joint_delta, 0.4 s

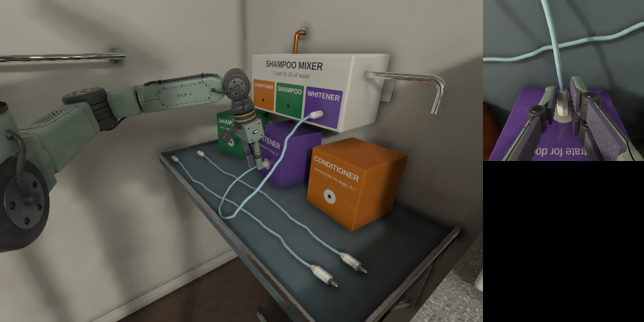R joints -51 94 82 102 -89 -83 -25, 787 -34 69, 24 -12 -96, 46 89 0, 16. Torso joints 610. Base. Camera 228 -376 382, 73 53 -43, 58 -82 -2

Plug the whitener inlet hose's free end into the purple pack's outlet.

R503502500496499496501516 B500500500
